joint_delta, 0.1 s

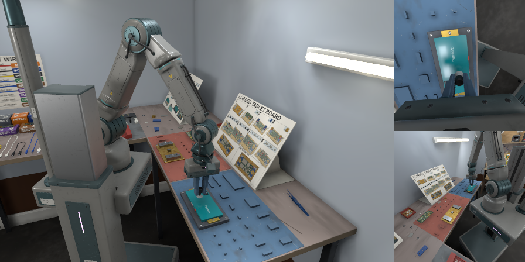R joints 103 24 -5 125 -1 34 -134, -67 -369 69, -3 6 -100, -45 89 7, 17. Torso joints 489. Base. Camera -817 -456 636, 90 12 -41, 12 -99 0

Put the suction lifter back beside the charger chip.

R482491500504498506520483 B500500500
